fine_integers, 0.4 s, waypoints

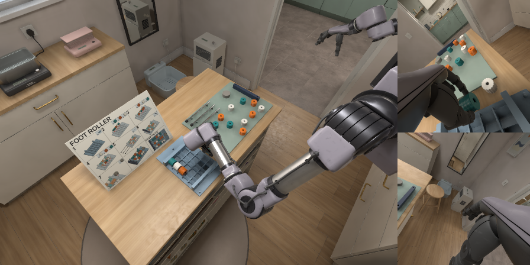R 487 -386 1201, 0 0 -100, 100 0 0, 96, tips 15 -12 123, 26 105 124, 5 106 125, -16 106 122, -40 102 103. L 426 362 933, 5 3 -100, -45 90 0, 18, tips 16 -23 124, 22 -68 125, 5 -45 64, -12 -43 57, -28 -40 52. Base. Camera -32 679 1837, 50 -29 -81, -50 -86 0
48724,-38633,120107,-22206,-22215,-26,9600,1500,-1205,12306,2592,10542,12444,500,10633,12532,-1610,10618,12174,-3972,10202,10319,42610,36197,93335,-7078,30076,217,1794,1583,-2331,12448,2234,-6789,12536,500,-4460,6435,-1175,-4281,5689,-2771,-4009,5199,0,0,0

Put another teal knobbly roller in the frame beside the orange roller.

48717,-38610,120079,-22213,-22216,-1,9600,1499,-1201,12307,2592,10539,12445,500,10631,12533,-1610,10615,12175,-3972,10200,10320,38684,45344,93206,-6638,28218,302,266,1662,-3346,12241,2138,-5938,12262,500,-4460,6347,-1154,-4194,5658,-2771,-4009,5095,9,5,2
